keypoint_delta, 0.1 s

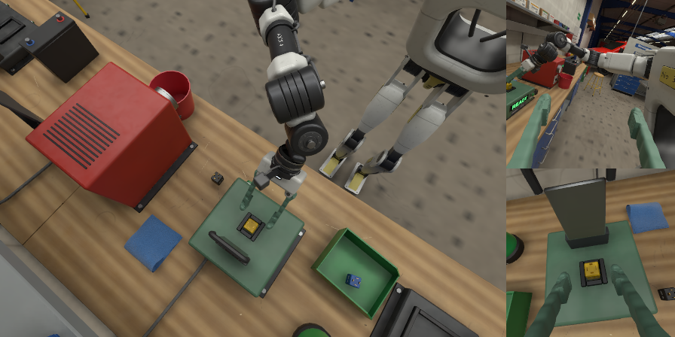R 9 639 104, -36 78 -51, -82 0 58, 64. L 571 429 202, -83 10 54, 53 -17 83, 124. Camera 1726, -1 94 33, 100 1 0

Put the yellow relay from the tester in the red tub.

R494524490501499500501499500 L500500500
